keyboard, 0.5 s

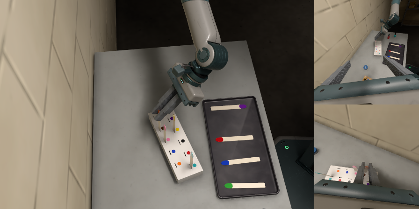R -34 1010 612, -60 77 -23, -37 0 93, 15. L 137 768 183, -49 62 62, 81 5 59, 128. Camera 1144, -3 84 54, 100 4 0

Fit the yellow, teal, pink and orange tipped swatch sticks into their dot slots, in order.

R> a23 r28 s31 l1 x15
